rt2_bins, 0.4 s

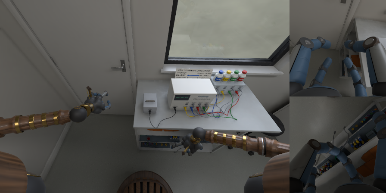R 391 -337 758, 0 0 -100, 100 -3 0, 0, tips 0 -7 164, 116 0 177, 0 10 164, -116 0 177. L 651 307 1065, 82 -12 -56, 39 -61 69, 55, tips 0 37 179, 38 0 179, 0 -38 179, -38 0 179. Base. Head 0 50. Camera 112 0 1740, 64 0 -77, 0 -100 0

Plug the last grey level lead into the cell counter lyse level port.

0 128 128 133 128 128 128 255 128 128 128 128 128 128 128 128 128 128 128 128 128 128 133 128 128 128 183 128 128 128 128 128 128 128 128 128 128 128 128 128 128 128 128 128
